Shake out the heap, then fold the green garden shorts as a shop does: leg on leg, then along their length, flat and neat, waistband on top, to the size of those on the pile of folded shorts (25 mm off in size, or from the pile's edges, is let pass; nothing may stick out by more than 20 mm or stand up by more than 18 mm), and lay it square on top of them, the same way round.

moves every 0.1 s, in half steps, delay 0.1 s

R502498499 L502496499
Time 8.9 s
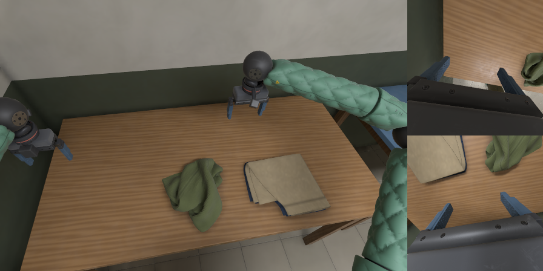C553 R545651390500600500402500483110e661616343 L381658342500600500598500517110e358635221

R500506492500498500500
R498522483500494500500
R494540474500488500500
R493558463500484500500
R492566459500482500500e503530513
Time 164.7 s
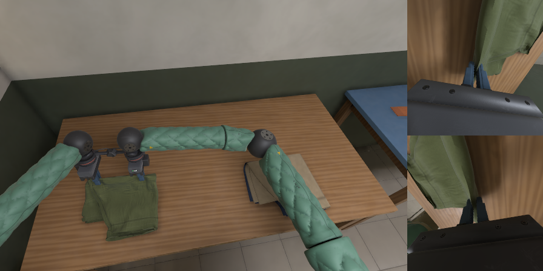C553 R444705349504598482488518598010e566671373 L402704343503598482512482402008e367642230

R510438453502500500500e491434494 L510440453502500500500
R510436451504500501500e494442492 L510436453504500501500
R510442453504500501500e488466491 L510438453504500501500e497498464
R510436453504500501500 L510438453504500501500e497492464
R512438453506500501500 L512438453506500501500e497496464
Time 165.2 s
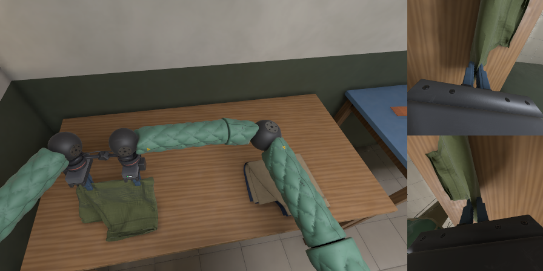C553 R446689337503599486488515598010e566655372 L404688331502599485512485402008e365640217

R512442453506500501500 L512440453506500501500e497500464
R512440453506500501500e489444485 L512440453506500501500e498502467
R512442453506500500500e495424480 L512442453504500501500e498502468
R511442455506500501500e492438482 L513444454504500501500e499502471
R513444456506500501500e489458485 L514444458506500501500e498502473
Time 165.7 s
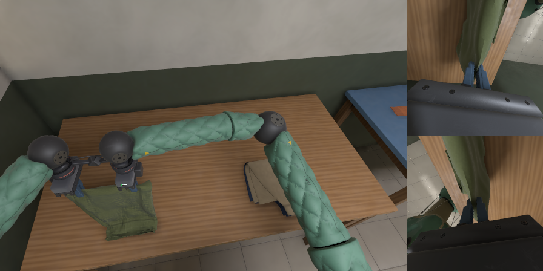C553 R448673324502600492488508599009e566638368 L406673318501600491512491401008e365640205

R518448459504500501500e491470487 L518446461506500501500e499502477
R529448466504500501500 L528446464504500501500e501496486
R543444467504498501500 L542446465504500501500e503490488
R557444469506498500500 L557444469506498501500
R564448473506498500500e541450494 L567448471
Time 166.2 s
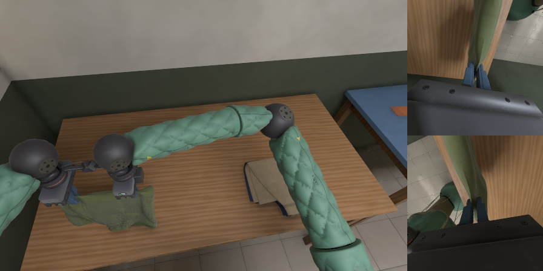C553 R454661315501600496488504599009e568630366 L412660309500600496512496401008e365638200

R567458479504500501500e554438491 L569458478504500499500
R567468486504500501500e555456495 L568468484504500499500
R566478492e549484504 L566480492504498501500
R563486497 L563488497
R564490501500498500500 L565490497
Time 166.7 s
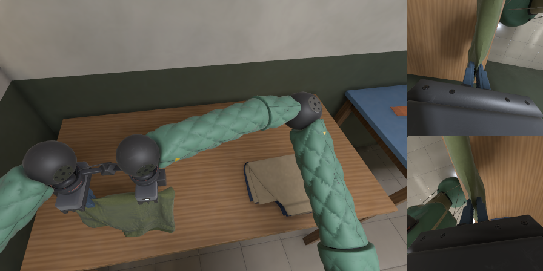C553 R474651310500600500487500599009e586617365 L431651304499600500514500401007e367630203

R565490502 L568490498
R572490501 L570490499e514466534
R574490502 L574490500500498500500e516462537
R576490502500498500500 L576490502e517464541
R575492504 L575492504e518466544
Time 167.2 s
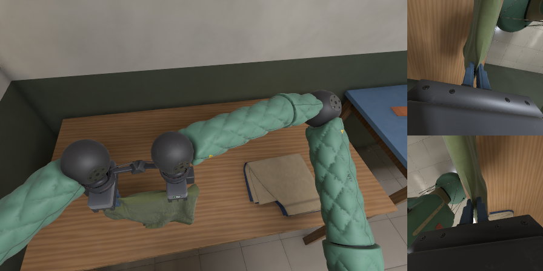C553 R492649311500600500486500599009e603618368 L450649304499600500515500401007e372620212

R577494507500498498500 L577494505e523462547
R579492507 L579494505500498498500e525462549
R581492508 L579494505e528462552
R581492506500498500500 L580494503500498500500e530460553
R579494505 L579494505e534460556
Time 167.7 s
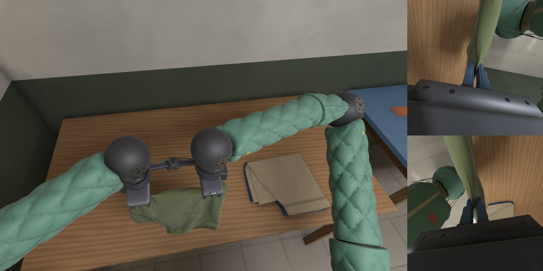C553 R510648313500600501485499599009e619621369 L469648306500600500516500401007e377610222

R579494507 L581494506e537460557
R581496508 L581494506e540462555
R579496505500498500500e585506482 L577494505500498500500e540464553
R575496504e594488470 L576496502e540466553
R575494504e589500473 L576498500e542466554
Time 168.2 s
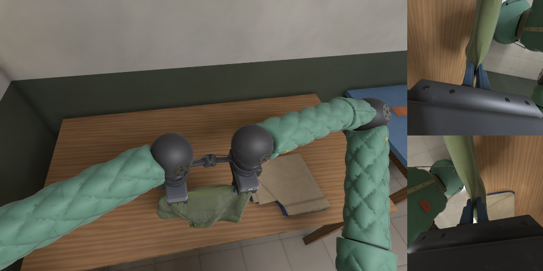C553 R534648316500600500483500599009e647622364 L492647308499600500517500401007e390596238

R576496502500498500500e581522481 L576498502e545468552
R575498504e577532482 L575498504500498498500e547468553
R575498504e577534480 L576498502e549470551
R573496504e576534476 L576498502e552470550
R572498501500498500500e575536473 L572498499e553472550
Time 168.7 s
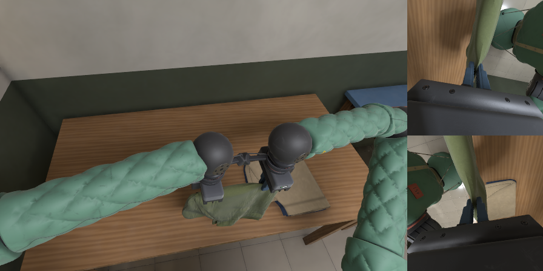C553 R552648317500600500482500598009e665627359 L510648309500600500518500402007e401588248

R572498501e576538469 L572498499500498500500e553472550
R572498501500498500500e577540465 L572500499e558474549
R569498503e573540464 L570500501e557478545
R570498501500500500500e574540461 L570500501e557480545
R570498501500498502500e575542457 L570502499e559480545
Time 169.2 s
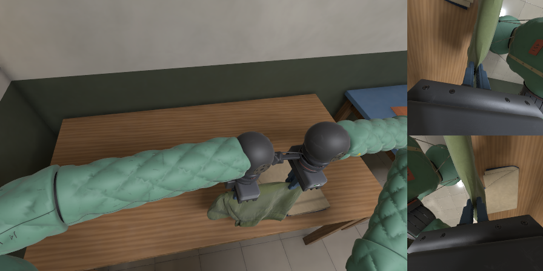C553 R572648319499600500481500598009e686635349 L531648310499600500519500402007e417579259

R570500501e571542454 L570502499e561482544
R570500501e568542449 L570500499500498500500e562482542
R570500499 L571502497e566484541
R570500499500498500500 L571502497e567486539
R570500499 L570502499502498499500e566488535
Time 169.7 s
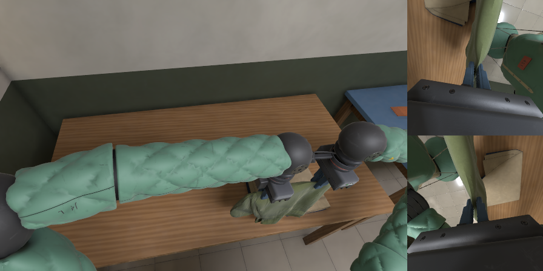C553 R592649320497600500480500598009e706645335 L551649311499600499520500402007e434572269

R568500498 L568502498e566490535
R568502498501500502500 L569502496e569490536
R566504498 L567504496e568492533
R552502496 L550504496e553498526
R530500495 L530504495e534502519
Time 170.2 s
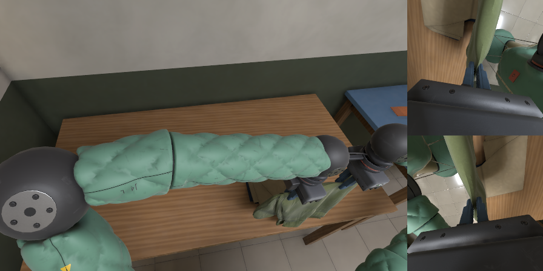C553 R612651320496600500480500598009e723656317 L570651311500600500521500402007e452568276

R519500497500498500500 L519502497e529502517
R519500497e524514461 L519500497e531500518
R524500496e526510455 L524502496e533500518
R524500496e523508458 L524502496500498500500e529502517
R517498496e515508471 L517500496e523504514
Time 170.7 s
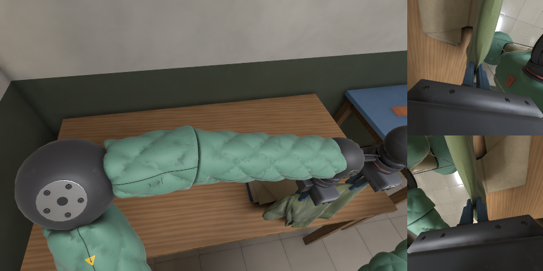C553 R620652320496600499479500598009e730660306 L579652311500600500521500402007e461567279

R509496498e511506482 L509498498500500500500e516504512
R505498497e508506483 L503498497e514504512
R503498497e508508483 L503498497e514504512
R507498496e508510483 L507500496e516504510
R509496496e511510482 L509500496
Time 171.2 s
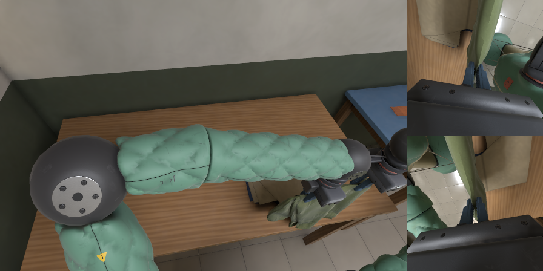C553 R623653320496600499479500598009e731660303 L581653311500600500521500402007e462567280

R509496496e508508483 L509498496
R505498497e510508484 L507498498
R503498497
L499498498
R499496498
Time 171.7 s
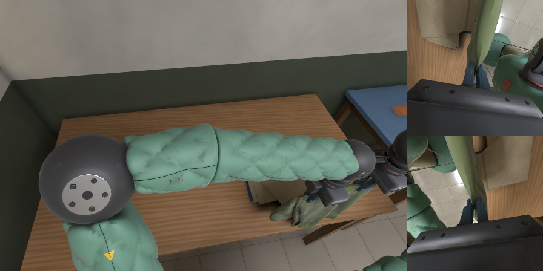C553 R625653320495600499479500598009e733661299 L584653310500600500521500402007e465567280

hold
hold
hold
R497496497
R495494495 L495496495
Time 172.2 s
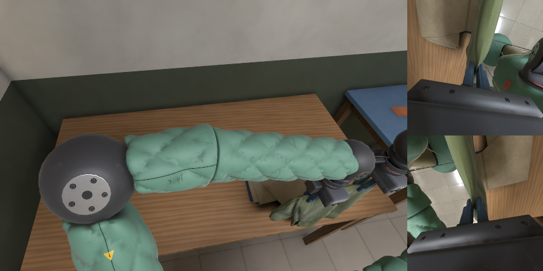C553 R625653320495600499479500598009e733661299 L584653310500600500521500402007e465567280

R495494495
hold
hold
hold
hold
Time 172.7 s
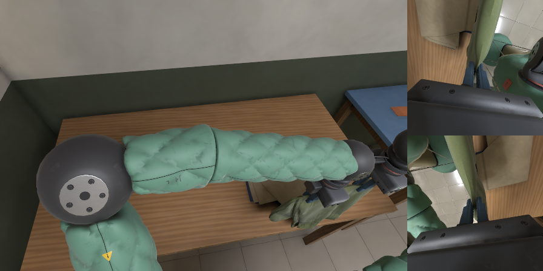C553 R625653319496600499479500598009e733660299 L583653310500600500521500402007e464567280

hold
hold
hold
hold
hold
hold
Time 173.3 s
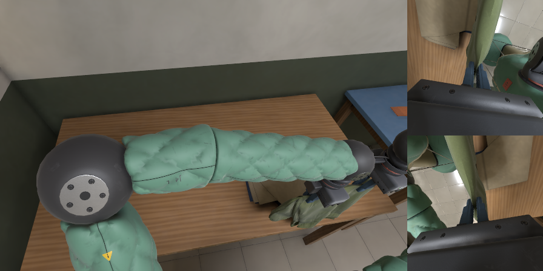C553 R625653319496600499479500598009e733660299 L583653310500600500521500402007e464567280

hold
hold
R500508498500500502500 L500508498
R504522501 L502522499
R507536506497498503500 L505536503498498500500e516516527
R506544508497498503500 L504544507496498499500e517518531
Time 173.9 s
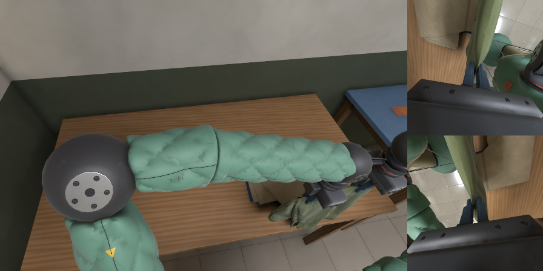C553 R625656320495600499479500598009e733663298 L584657310500600500521500402007e465568281

R501546511496500501500 L500546510494500499500e514524536
R496544516492500498500 L497544512492500498500e508530541
R493544521490498498500 L493546519490500498500e507538547
R494540525491498496500 L494542525490500498500
R495536530491500496500 L494540532490500500500
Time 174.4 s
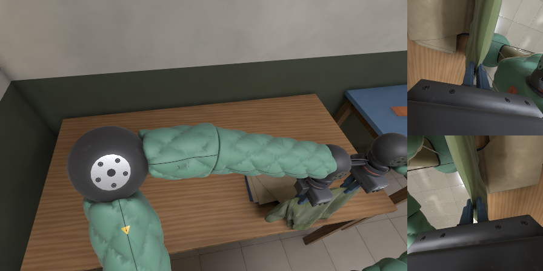C553 R625670325495599491478507597009e735670296 L584670315502600492522492403007e466574289

R494532533491500496500 L494534533490500500500
R491528537493500496500 L491528537490500498500e500542541
R488526538493498496500 L488526540490498498500
R490524541493498496500 L488524540492500498500
R489522543493500496500 L488524540494500499500
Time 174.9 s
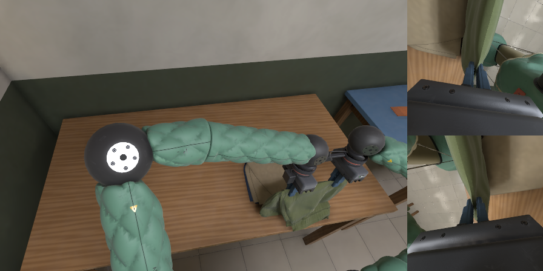C553 R623680337500598482478518596009e732666301 L581680327503598482521482404007e464587302

R489520545495500497500 L489522543496500499500e506536532
R489520545497500497500 L489522545496500501500e509534531
R489522543497500497500 L489522545496500501500e507536531
R489522543497498497500 L487522542496500499500e504540532
R487522542497498497500 L487524542496500499500e504540532
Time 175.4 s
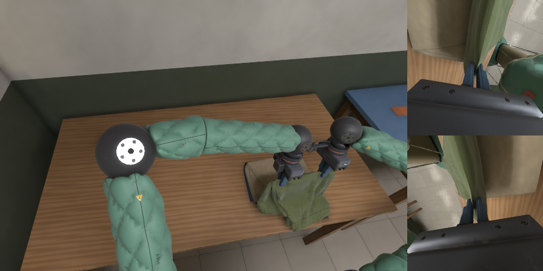C553 R620687350502597477478523595009e728661308 L579687340504597477521477405007e464595309

R488522540497500497500 L487524542496500499500e507538529
R488524540 L490528541e509540529
R490526541498500500500 L490526539498500500500e508538527
R490528539 L490528539e510538527
R488530538 L488530538498500500500e510538527
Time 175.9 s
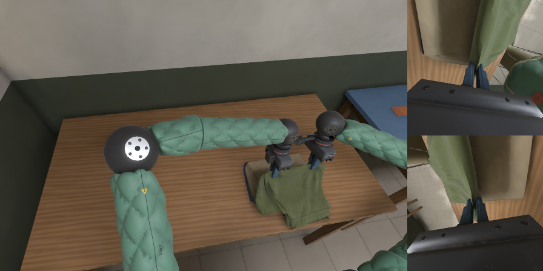C553 R617695361504597474479526594009e724657315 L576695352504597474521474406007e464603314

R490528539500500500500 L488530538e510540527
R490530539498500500500 L490532539498500500500e512542528
R490530539498500500500 L490530539e512542528
R490530541498500500500 L490532539498498500500e512542528
R488530538498500500500 L488530538e512542526
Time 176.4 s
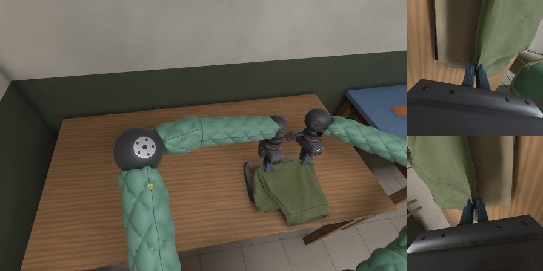C553 R615704373504596472479528594009e719654321 L573704363505596472521472406007e465612320

R489530536498500500500 L489532536498500500500e514544526
R489530536498500500500 L489532536496500499500e516546527
R491528537498500500500 L491530537e517546525
R493524529 L493526529e517540523
R495516521 L495518519500500500500e514532518
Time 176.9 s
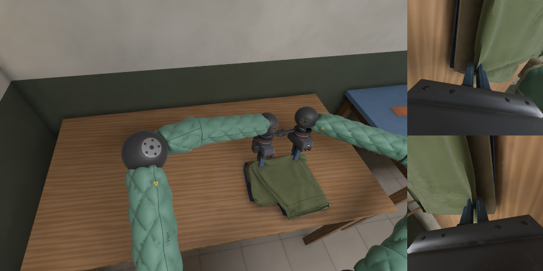C553 R612713383505595470479531593009e714652328 L571714373505595470521469407007e467620324

R498506510 L496506509e513522514
Le510516509
R499496498 L499496498
hold
hold
hold
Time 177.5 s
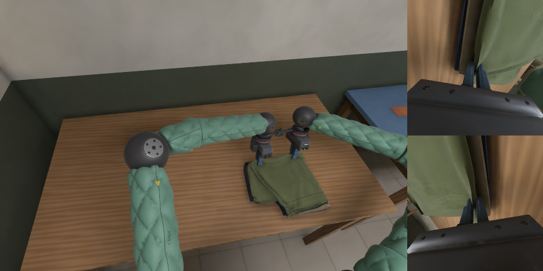C553 R612715384505595470479530593009e713652329 L571715375505595470522469407007e467622325

hold
hold
L498498500
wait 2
L499496498
R498500500500498500500 L499498498500502500500
R500504502 L498500500
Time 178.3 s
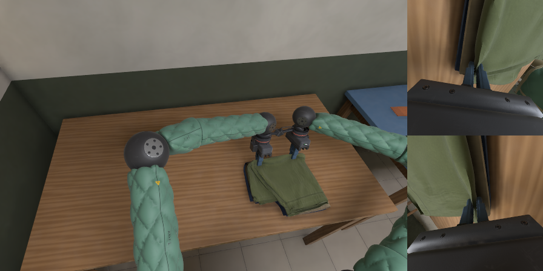C553 R612715384505595470479531593009e713652329 L571715375505595470521469407007e467622325

R500504502500500498500 L500502502
hold
hold
R500500500500500500500
hold
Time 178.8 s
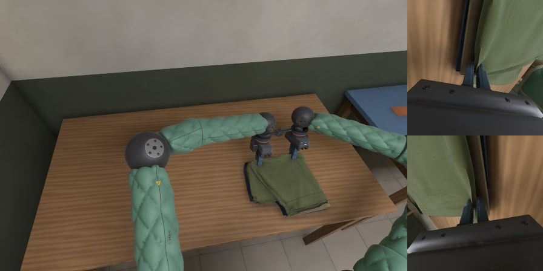C553 R612715385506595469479531593009e712652330 L571715375505595469521469407007e467623325

hold
R499496498
hold
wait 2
R500498498500500500527 L499498498500500500529
hold
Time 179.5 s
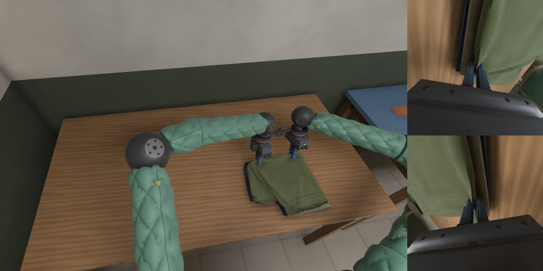C553 R612715385506595469479532592009e712652330 L571716375505595469521469407007e467623326

hold
hold
R499496498 L499496498
hold
hold
